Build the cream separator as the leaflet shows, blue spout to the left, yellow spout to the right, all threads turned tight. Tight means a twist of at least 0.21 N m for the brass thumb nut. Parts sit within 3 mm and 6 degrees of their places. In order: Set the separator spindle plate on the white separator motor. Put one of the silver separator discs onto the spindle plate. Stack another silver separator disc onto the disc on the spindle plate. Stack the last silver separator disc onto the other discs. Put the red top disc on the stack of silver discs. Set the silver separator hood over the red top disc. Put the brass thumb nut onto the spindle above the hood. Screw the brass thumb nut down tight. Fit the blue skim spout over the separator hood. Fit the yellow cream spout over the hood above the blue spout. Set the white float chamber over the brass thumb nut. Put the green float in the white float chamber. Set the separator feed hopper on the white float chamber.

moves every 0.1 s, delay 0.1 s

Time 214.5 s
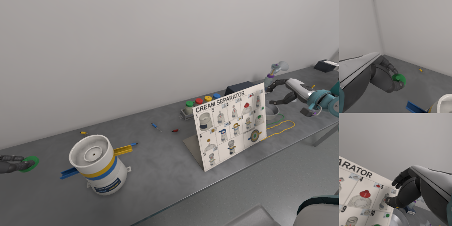C543 R609587374475578557496441580037t515519624i521570625m504572625e613592263 L393593298515579560597500476016t515474624i515431626m507455563e373561202 E477543

R535532518506509495500t500501500i500501500m500501500 L469509489500481500500
R533534519506509495500t500500501i500503500 L473509490499483500500
R531536520506509495500t500498501i500504501 L478507492500487500500
R529538519506509495500 L488504496500493500500
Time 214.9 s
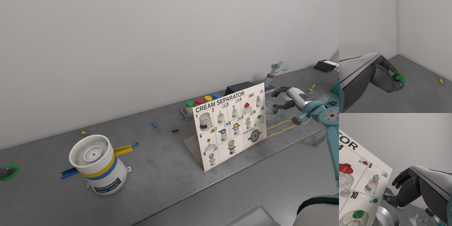C543 R624600382488574566502434575035t515521624i521571625m504572625e608595267 L380596293499579562600499502016t515474624i515431626m507455563e373562200 E477543

R528539518505509494500 L496501499500497501500
R525539517505509494500
R520537515504508495500
R513531510503506496500
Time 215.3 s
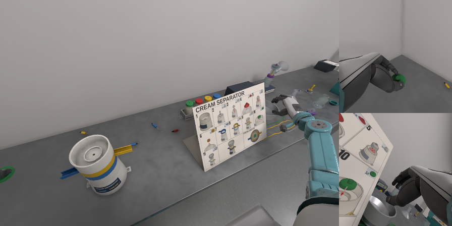C543 R636617391502569573507428569036t515521625i521572626m504572625e600599277 L378597293496579562600500507016t515474624i515431626m507455563e373562200 E477543

R507524505502504497500
R503513502
R501504501
hold
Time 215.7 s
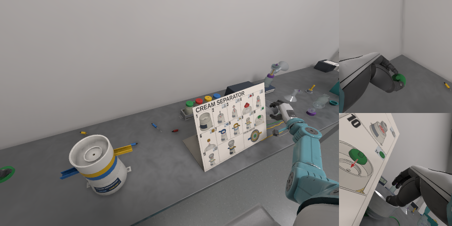C543 R639625393507567574508425566036t515521625i521572626m504572625e594600285 L378597293496579562600500507016t515474624i515431626m507455563e373562200 E477543

R500500500
R500502500
R500509499499500499500
R501517499
R501521499
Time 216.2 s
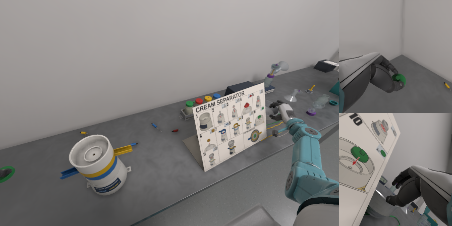C543 R639627393508567574507426567036t515521625i521572626m504572625e594600286 L378597293496579562600500507016t515474624i515431626m507455563e373562200 E477543

R501522500
R501518500
R500513500
R499509500
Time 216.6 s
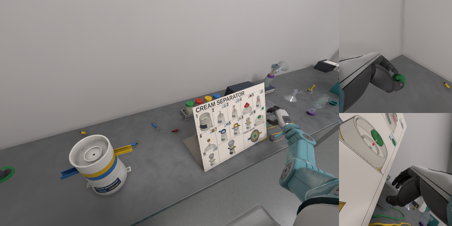C543 R639636393508567574507426567036t515521625i521572626m504572625e593598291 L378597293496579562600500507016t515474624i515431626m507455563e373562200 E477543

R500506500
hold
hold
Rt500502500i500499500m500499500
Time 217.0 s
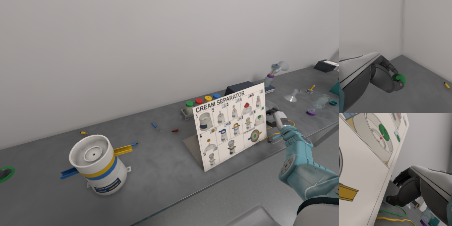C543 R639638393508567574507426567036t515521625i521572626m504572625e593596293 L378597293496579562600500507016t515474624i515431626m507455563e373562200 E477543

Rt500507500i500495500m500495500
Ri500495500
Rt500506500i500494500m500495500
Rt500505500i500494500m500495500
Rt500505500i500494500m500495500
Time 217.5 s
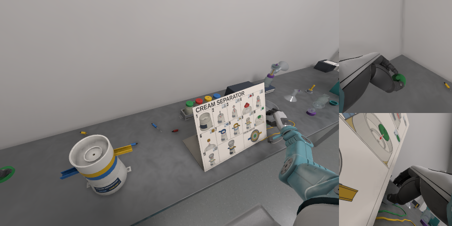C543 R639638393508567574507426567024t515528625i521567626m504568625e593596293 L378597293496579562600500507016t515474624i515431626m507455563e373562200 E477543

Rt500505500i500494500m500495500
Rt500505500i500494500m500495500
Rt500505500i500499500m500495500
Rt500505500m500495500
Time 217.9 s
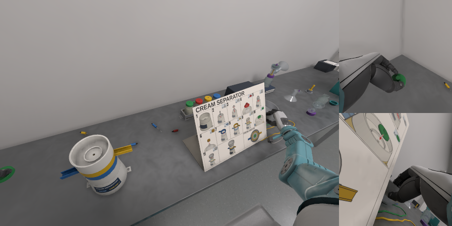C543 R639638393508567574507426567012t515534625i521561626m504561625e593596293 L378597293496579562600500507016t515474624i515431626m507455563e373562200 E477543

Rt500506500m500495500
Rt500500499m500495500
Rt500504498i500496499m500499499
Rt501511496i499491497m500497497
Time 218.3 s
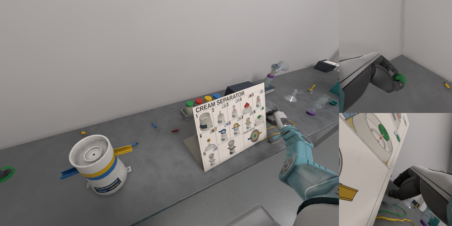C543 R639638393508567573507426567007t515537625i521561626m504557626e593596293 L378597293496579562600500507016t515474624i515431626m507455563e373562200 E477543

Rt501517494i499488496m500496497
R500500500t502517493m500494497
Rt502516494
hold
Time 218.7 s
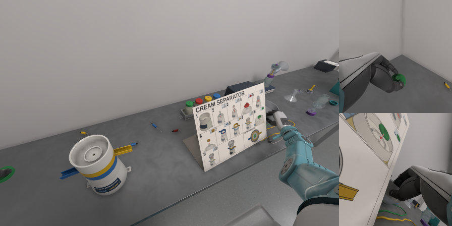C543 R639639393508568573507426567001t515540624i521557625m504556625e593596293 L378597293496579562600500507016t515474624i515431626m507455563e373562200 E477543

hold
hold
hold
R500499499
hold
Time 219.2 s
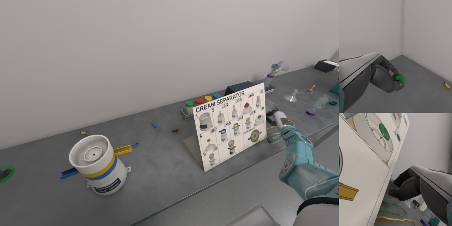C543 R639639393508568573507426567001t515541624i521557625m504556625e593596293 L378597293496579562600500507016t515474624i515431626m507455563e373562200 E477543

R500499499
hold
hold
L504490502
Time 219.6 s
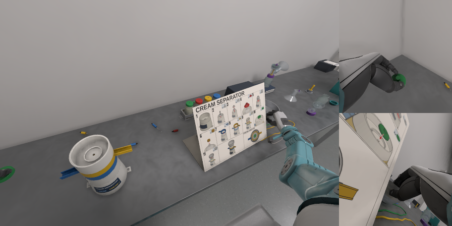C543 R639639392508568573507426567001t515541624i521557625m504556625e593597293 L378597293496579562600500507016t515474624i515431626m507455563e373562200 E477543

L510480506500502500500
L518480512499509500500
L525485516499515499500e499498511
L528487517500518499500e499498510
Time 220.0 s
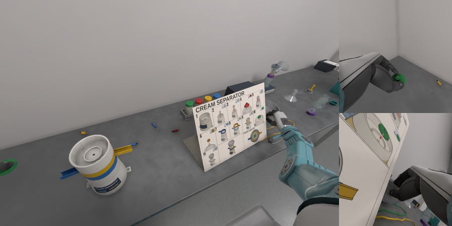C543 R639639392508568573507426567001t515541624i521557625m504556625e593597293 L384590296501579561600500498016t515474624i515431626m507455563e373563203 E477543

L530488516500518500500e499500510
L531488515500518500500
L531487514500519500500
L531489513500519500500
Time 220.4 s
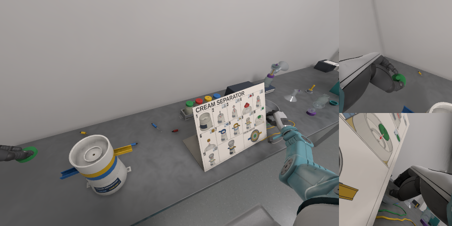C543 R639639392508568573507426567001t515541624i521557625m504556625e593597293 L397585303517579558596500471016t515474624i515431626m507455563e373563209 E477543

L532491512500518500500
L533493511500518500500
L534496511500519499500
L534500510500519499500
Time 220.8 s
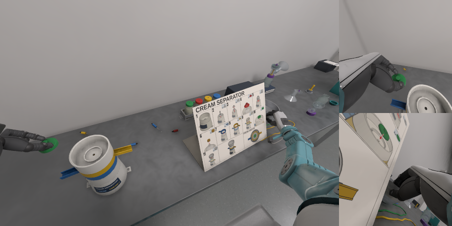C543 R639639392508568573507426567001t515541624i521557625m504556625e593597293 L412581308532580551584500446016t515474624i515431626m507455563e374564215 E477543

L534504508500518500500e503504513
L534508507500518500500
L532511506500518500500
L525514505500515500500
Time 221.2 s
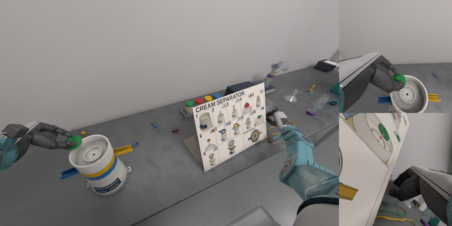C543 R639638392508568573507426567001t515541624i521557625m504556625e593597292 L427583312545580540566500425016t515474624i515431626m507455563e375566221 E477543

L518515503500511499500
L510510501500506499500
L503504500
hold
